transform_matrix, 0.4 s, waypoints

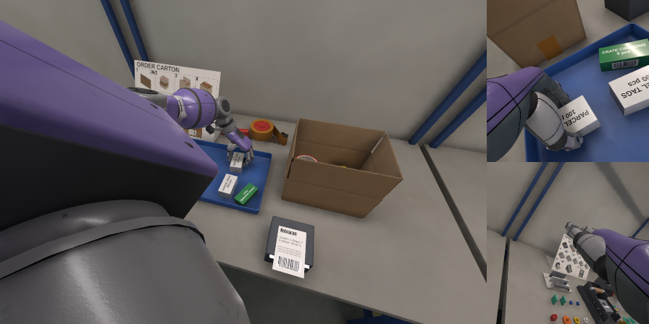R 467 -369 331, 49 8 -87, 85 15 50, 30, tips 55 104 74, 26 144 97, 4 153 102, -18 147 95. L 376 472 32, -20 2 -98, -60 79 14, 41, tips 16 -17 124, 21 -73 125, 4 -73 125, -13 -72 122. Base. Head 51 48. Camera 69 61 601, 42 52 -75, 77 -63 0
right matrix: -0.168 0.854 0.493 0.467 0.986 0.145 0.084 -0.369 0.000 0.500 -0.866 0.331; gripper: 0.030; thumb: 0.055 0.104 0.074; index: 0.026 0.144 0.097; middle: 0.004 0.153 0.102; ring: -0.018 0.147 0.095
left matrix: -0.775 -0.601 -0.195 0.376 -0.616 0.787 0.022 0.472 0.141 0.138 -0.980 0.032; gripper: 0.041; thumb: 0.016 -0.017 0.124; index: 0.021 -0.073 0.125; middle: 0.004 -0.073 0.125; ring: -0.013 -0.072 0.122
base: 0.000 0.000 0.000
head: 0.886 0.841

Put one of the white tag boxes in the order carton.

right matrix: -0.166 0.855 0.492 0.467 0.986 0.143 0.083 -0.369 0.001 0.499 -0.866 0.331; gripper: 0.029; middle: 0.004 0.153 0.103
left matrix: -0.775 -0.601 -0.196 0.377 -0.616 0.787 0.022 0.470 0.141 0.138 -0.980 0.077; gripper: 0.026; thumb: 0.015 -0.032 0.122; index: 0.021 -0.065 0.123; middle: 0.004 -0.070 0.124; ring: -0.012 -0.069 0.122
head: 0.885 0.840
